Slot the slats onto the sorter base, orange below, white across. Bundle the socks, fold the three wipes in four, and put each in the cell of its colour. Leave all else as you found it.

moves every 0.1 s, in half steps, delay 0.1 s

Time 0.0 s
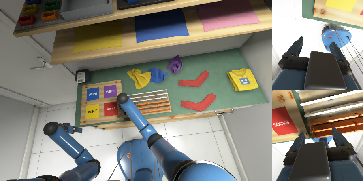C566 R458739312500600500600500510094e505689248 L359727268500600500599500510094e414694215

hold
B503500500
B509500500
B518500500
B525500500
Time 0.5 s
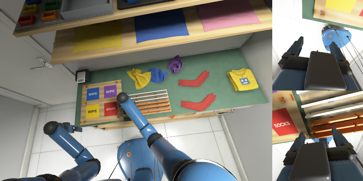C566 R457739315500600500600500510094e505689252 L359727271500600501599500510094e414694219

B529500499
B531500499
B529500500
B523500500
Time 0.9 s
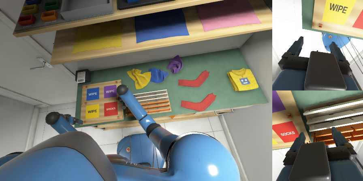C566 R456740330500600500600500510094e504689265 L358728286500600500600500510094e412694232

B516500500
hold
hold
hold
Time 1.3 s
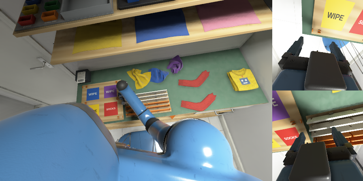C566 R456739333500600500600500510094e503689269 L358727289500600500600500510094e412694236

hold
hold
hold
hold
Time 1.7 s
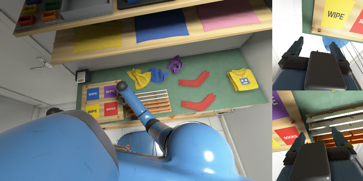C566 R456739333500600500600500510094e503689269 L358727289500600500600500510094e412694236

hold
hold
R514496498502500500500 L504500501500504500500
R530492501 L505500505500508500500
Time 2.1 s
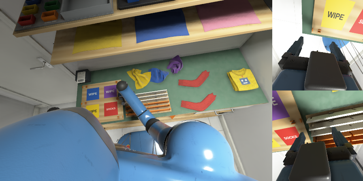C566 R457739333500600501600500510094e504689269 L358727289500600500600500509094e412694236

R546490503504500501500 L509500509500514500500
R560488505506500501500 L514500512500518500500
R576484503508500501500 L516502515500520500500
R585480503508500499500 L518502515500524500500
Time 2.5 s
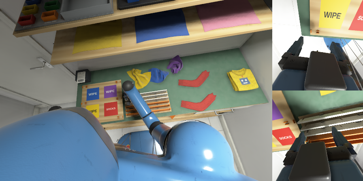C566 R470736334499600505600501510094e511691263 L360728292500600500600500496094e412694236

R589482503508500499500 L518502515500526500500
R589482503508500499500 L518502517500524500500
R589482503508500499500 L518502517500524500500
R589482503508500499500 L518502517500526500500
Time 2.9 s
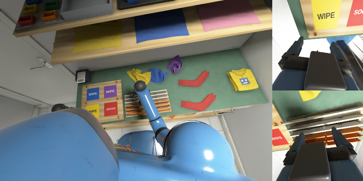C566 R489732335499599511599500510094e518693256 L364728296500600500597500477094e412694237

R587480503508500499500 L518502517500526500500
R587480503508500499500 L518502517500524500500
R589482501508502499500 L518502517500524500500
R589482499508504499500 L518500517500524500500
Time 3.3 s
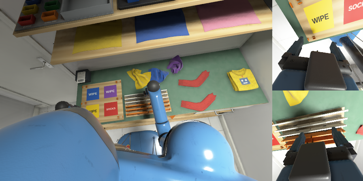C566 R509728335498598517600500510094e521694250 L368729300499600500591500458094e412694237

R587484499506504499500 L518500517502524498500
R587482499506504499500 L518502517502524498500
R589482497506504499500 L518502517500526500500
R589484497506504499500 L518502517500526500500
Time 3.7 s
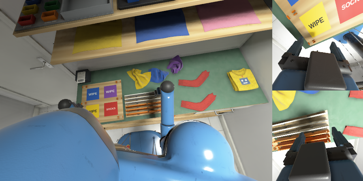C566 R529724335498597522600500507094e522694247 L372729303500600500581500441094e412694238

R589484497506504499500 L518502517500524500500
R590482495506504499500 L518502517500524500500
R590482495506506499500 L518502517500524500500
R589482497506506499500 L518502517500524500500
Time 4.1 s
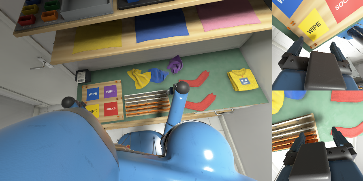C566 R551720334499596528600500503094e524694248 L377730308500600500567500426094e412694239

R587484497506504499500 L520502517500526500500
R588484495506504499500 L518502517500526500500
R590482495506504499500 L518502517500524500500
R589482497506504499500 L518502517500524500500
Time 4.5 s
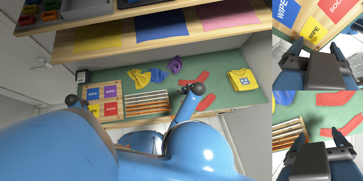C566 R568716333500595532600500501094e528693253 L380731311500600500553500415094e411694241

R589482497504506499500 L518502517500524500500
R590482495504506499500 L518502517500524498500
R588482495506504499500 L518502517500526498500
R588482495506504499500 L518500517500526500500
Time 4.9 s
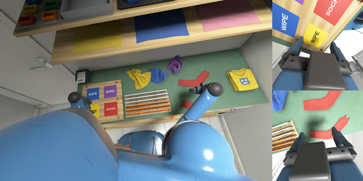C566 R588712332501593536600500497094e537692259 L384731315500600500536500407094e411694243

R588482495506506499500 L518500515502524500500
R586484495506506499500 L518502515502524500500
R578484494506504499500 L516502515500522500500
R567486496 L514502514500518500500
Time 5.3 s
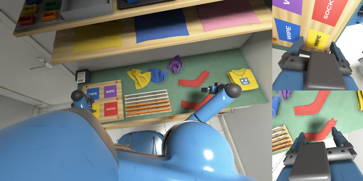C566 R607709331502591541600500494094e548688263 L388731318500600500518500402094e411693245

R551490498504502501500 L510500512500514500500
R535492499 L507500507500510500500
R518494499500502498500
R504498499500502498500 L500500500500502500500
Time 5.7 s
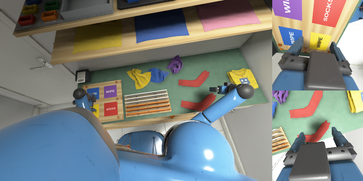C566 R616707331503591542600500493094e553686265 L390732320500600500510500401094e411693246

hold
hold
L514500500
L530500501500500500492
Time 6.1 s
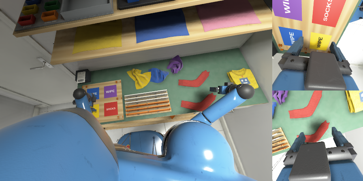C566 R615707331503591542600500492094e553686265 L391732320500600500510500400094e411693246

L549500499
L563500499500500500485
L577498501
L587498501500500498480
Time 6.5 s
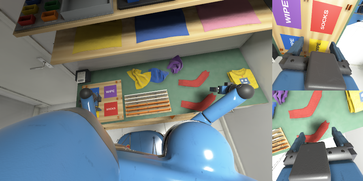C566 R615707331503591542600500492094e553686265 L405732320499600500510500400079e414694244

L591500502
L591500502500500498492
L591500502
L591500502500500498493
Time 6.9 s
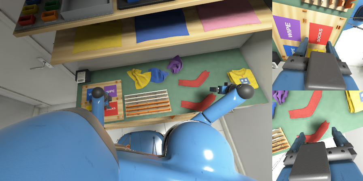C566 R615707331503591542600500492094e553686265 L427732321500600500510500400058e416694244

L591500502
L591498502500500500493
L593498502
L593500502500498498493
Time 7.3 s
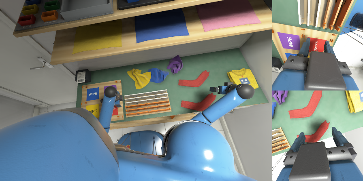C566 R615707331503591542600500492094e553686265 L445732321499600500510500400050e420693248

L591500502
L591498502500500498492
L591498502
L591498502498500498493
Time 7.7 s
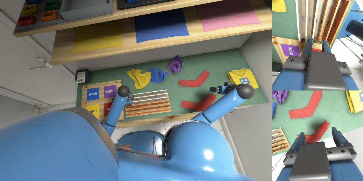C566 R615707331503591542600500492094e553686265 L468732321500600500510500401029e426691254

L591498502
L589498501500500498495
L581500502
L570498503500500500497
